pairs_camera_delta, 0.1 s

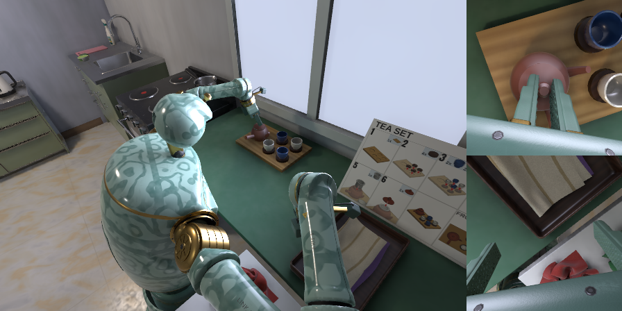R 202 225 602, 21 74 64, 19 62 -76, 110. L 129 -166 1163, 45 66 60, 16 60 -78, 15. Base. Camera 1519, -12 -76 -64

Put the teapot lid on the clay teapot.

R: position x=+0 y=+0 z=+0 | L: position x=+0 y=+1 z=+0 grip=+21 | base forward=+0 left=+0 turn_left=+0.0
